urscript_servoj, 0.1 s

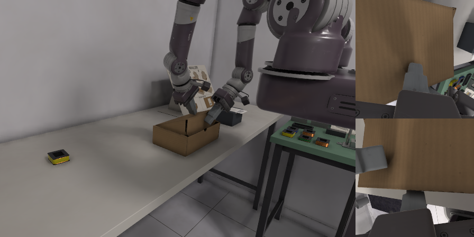R joints 5 33 54 97 -66 -40 65, 382 -87 110, 26 56 -79, -1 -81 -58, 0. L joints -17 53 15 95 83 33 -61, 442 -59 140, 0 -57 -82, -1 -82 57, 0. Torso joints 829. Base. Camera -34 665 379, 57 -76 -30, -78 -62 7
servoj([0.0838, 0.5774, 0.9385, 1.6926, -1.1461, -0.6895, 1.1296]) # right
rq_move(255) # right
servoj([-0.3040, 0.9328, 0.2546, 1.6649, 1.4480, 0.5825, -1.0725]) # left
rq_move(255) # left
set_torso([0.829])
set_base([0.000, 0.000, 0.0000])

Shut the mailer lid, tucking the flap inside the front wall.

servoj([0.1057, 0.5476, 0.9708, 1.7210, -1.1287, -0.7021, 1.0803]) # right
servoj([-0.3084, 0.9506, 0.2729, 1.6506, 1.4794, 0.5773, -1.1060]) # left
set_base([0.000, 0.000, -0.0002])
